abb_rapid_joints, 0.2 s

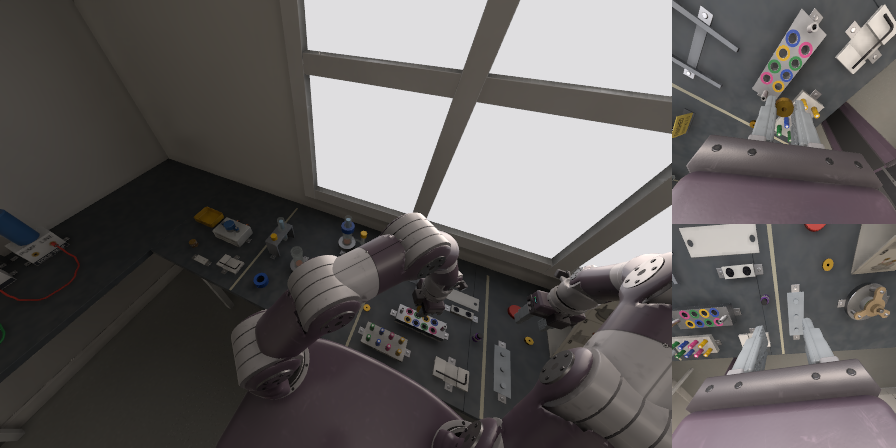R joints 25 45 5 94 0 36 150, 460 -371 226, -1 0 -100, 10 -100 0, 50. L joints -40 46 22 83 0 29 155, 399 -91 159, 0 -1 -100, -90 -43 0, 24. Torso joints 899. Base. Camera 14 36 913, 60 28 -75, 42 -91 0
T_ROB_R: MoveAbsJ [24.6,44.7,5.5,94.3,-0.5,36.2,150.2], vmax, fine, tool0;
T_ROB_R: g_MoveTo 50.2;
T_ROB_L: MoveAbsJ [-39.8,45.7,22.1,82.5,0.1,29.4,155.4], vmax, fine, tool0;
T_ROB_L: g_MoveTo 24.5;
Set_torso [899.0];
Set_base [0.0,0.0,0.0];

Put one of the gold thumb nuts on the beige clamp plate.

T_ROB_R: MoveAbsJ [24.7,44.8,5.4,94.2,-0.3,36.3,150.0], vmax, fine, tool0;
T_ROB_L: MoveAbsJ [-39.9,45.8,22.0,82.4,-0.1,29.5,155.6], vmax, fine, tool0;
T_ROB_L: g_MoveTo 15.5;
Set_base [0.0,-34.1,0.0];
